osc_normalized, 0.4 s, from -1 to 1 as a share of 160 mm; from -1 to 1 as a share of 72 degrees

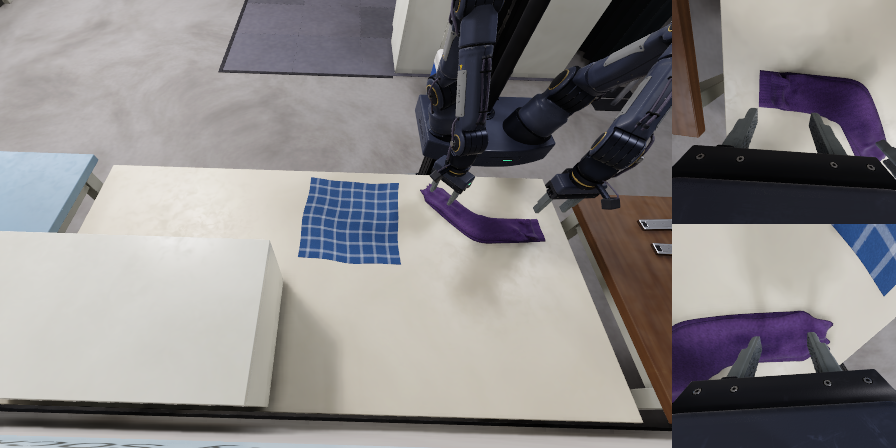R 370 -220 48, 0 0 -100, -75 -66 -1, 58. L 474 36 137, -1 0 -100, 7 -100 0, 65. Base. Camera 960 -562 824, -52 1 -85, -2 100 2

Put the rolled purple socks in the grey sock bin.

[-0.121, 0.029, -0.147, 0.000, 0.000, 0.000, -0.05, 0.000, 0.000, 0.000, 0.000, 0.000, 0.000, -0.19, 0.000, 0.000, 0.000]
